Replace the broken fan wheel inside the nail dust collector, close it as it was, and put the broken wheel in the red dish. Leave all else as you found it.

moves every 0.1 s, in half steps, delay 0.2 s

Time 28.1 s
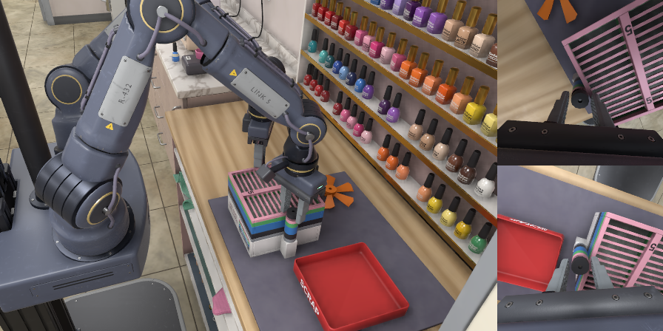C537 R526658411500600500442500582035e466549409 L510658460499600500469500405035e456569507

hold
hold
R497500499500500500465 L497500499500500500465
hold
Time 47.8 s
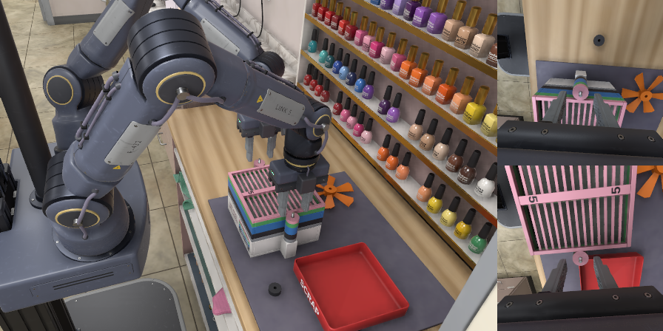C537 R526655411500600500595500532042e475553371 L510655460500600500595500532043e449558491

R499514498 L498514501
R499530498 L497530504
R499534498 L497534504
R497530499 L497530502
R497528499 L496528500
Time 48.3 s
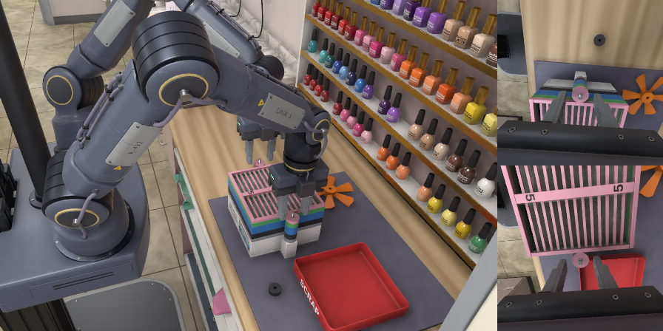C537 R526659411500600500595500532042e476554372 L510659460500600500595500532043e450559491

R498528501 L497528499
R498528501 L498528501
R498530501 L498530501
R497528499 L498530501
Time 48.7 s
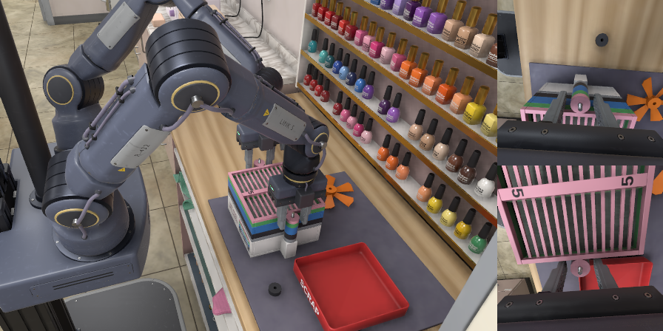C537 R526665411500600500595500532042e480557373 L510665460500600500595500532043e453561490

R498528501 L497530499
R498528501 L497528502
R497524502 L497524502
R496512500 L498514501
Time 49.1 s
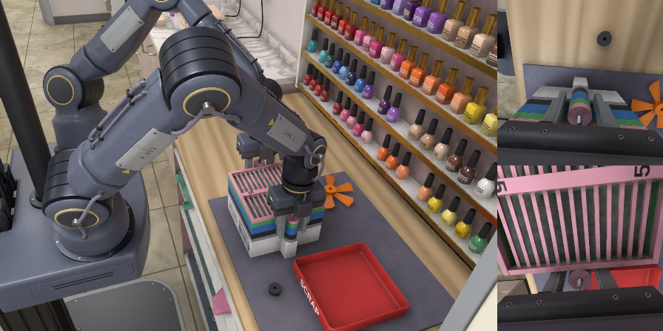C537 R527672411500600500595500532042e483560374 L510672460500600500595500532043e456564489

hold
hold
R498498501
R498500501500500500460 L498498501500500500460
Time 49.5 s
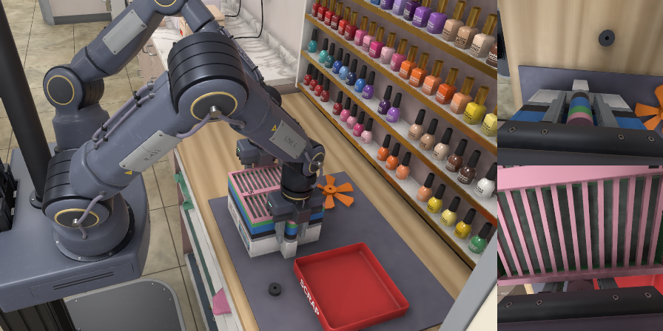C537 R526676411500600500595500532042e485561374 L510676460500600500595500532043e458566489

R498500501500500500460 L498498501500500500460
R498498501502500499460 L497498499500500500460
hold
R498498501500500500467
L497498502499500498468
